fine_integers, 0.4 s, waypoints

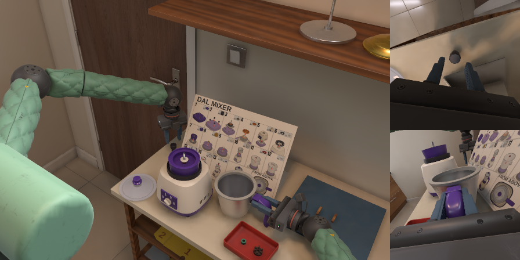R 768 -59 102, -2 100 -5, 100 2 1, 29. L 869 412 70, 0 0 -100, 89 -45 0, 42. Base. Camera -12 -413 1039, 62 50 -61, 63 -78 0
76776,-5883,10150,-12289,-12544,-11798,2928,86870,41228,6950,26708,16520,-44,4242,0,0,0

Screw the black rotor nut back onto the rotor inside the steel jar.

76777,-5858,10212,-12258,-12484,-11800,43,86915,41289,3719,26708,16518,-45,4242,-2,-2,1
